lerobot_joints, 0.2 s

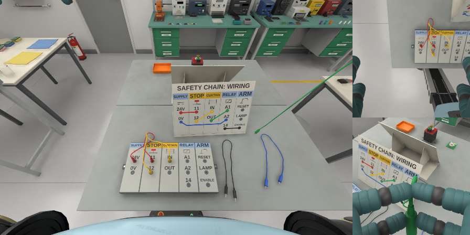R joints 10 75 41 84 108 -96 53, 443 -504 1357, 67 50 -55, 60 -80 -1, 0, tips 19 -5 108, 19 7 109, -19 11 108, -19 -12 109. L joints 153 24 -138 53 -39 115 -74, 467 271 1469, 0 0 -100, 0 -100 0, 112, tips 19 66 131, 19 -66 131, -19 -66 131, -19 66 131. Torso joints 832. Base. Head 0 53. Camera 126 0 1524, 61 0 -80, 0 -100 0
{"right_j1.pos": 10.0, "right_j2.pos": 74.8, "right_j3.pos": 40.5, "right_j4.pos": 83.8, "right_j5.pos": 107.8, "right_j6.pos": -96.1, "right_j7.pos": 52.8, "right_grip.pos": 0, "right_thumb_x.pos": 18.6, "right_thumb_y.pos": -5.5, "right_thumb_z.pos": 108.3, "right_index_x.pos": 18.6, "right_index_y.pos": 6.6, "right_index_z.pos": 108.9, "right_middle_x.pos": -18.6, "right_middle_y.pos": 11.1, "right_middle_z.pos": 108.3, "right_ring_x.pos": -18.6, "right_ring_y.pos": -11.5, "right_ring_z.pos": 108.6, "left_j1.pos": 153.4, "left_j2.pos": 23.6, "left_j3.pos": -137.7, "left_j4.pos": 52.8, "left_j5.pos": -38.6, "left_j6.pos": 115.0, "left_j7.pos": -74.0, "left_grip.pos": 100, "left_thumb_x.pos": 18.6, "left_thumb_y.pos": 66.1, "left_thumb_z.pos": 131.0, "left_index_x.pos": 18.6, "left_index_y.pos": -66.1, "left_index_z.pos": 131.0, "left_middle_x.pos": -18.6, "left_middle_y.pos": -66.1, "left_middle_z.pos": 131.0, "left_ring_x.pos": -18.6, "left_ring_y.pos": 66.1, "left_ring_z.pos": 131.0, "t1.pos": 831.6, "forward.pos": 0.0, "left.pos": 0.0, "turn_left.pos": 0.0, "pan.pos": 0.1, "tilt.pos": 52.7}

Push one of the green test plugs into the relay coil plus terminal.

{"right_j1.pos": 10.0, "right_j2.pos": 75.1, "right_j3.pos": 39.9, "right_j4.pos": 83.4, "right_j5.pos": 108.0, "right_j6.pos": -95.6, "right_j7.pos": 52.5, "right_grip.pos": 0, "right_thumb_x.pos": 18.6, "right_thumb_y.pos": 0.8, "right_thumb_z.pos": 103.7, "right_index_x.pos": 18.6, "right_index_y.pos": -3.4, "right_index_z.pos": 100.9, "right_middle_x.pos": -18.6, "right_middle_y.pos": 1.2, "right_middle_z.pos": 101.4, "right_ring_x.pos": -18.6, "right_ring_y.pos": -1.8, "right_ring_z.pos": 102.2, "left_j1.pos": 152.9, "left_j2.pos": 23.2, "left_j3.pos": -137.6, "left_j4.pos": 52.2, "left_j5.pos": -38.6, "left_j6.pos": 115.0, "left_j7.pos": -74.1, "left_grip.pos": 100, "left_thumb_x.pos": 18.6, "left_thumb_y.pos": 66.1, "left_thumb_z.pos": 131.0, "left_index_x.pos": 18.6, "left_index_y.pos": -66.1, "left_index_z.pos": 131.0, "left_middle_x.pos": -18.6, "left_middle_y.pos": -66.1, "left_middle_z.pos": 131.0, "left_ring_x.pos": -18.6, "left_ring_y.pos": 66.1, "left_ring_z.pos": 131.0, "t1.pos": 831.7, "forward.pos": -46.1, "left.pos": 19.8, "turn_left.pos": 0.0, "pan.pos": 0.1, "tilt.pos": 52.6}
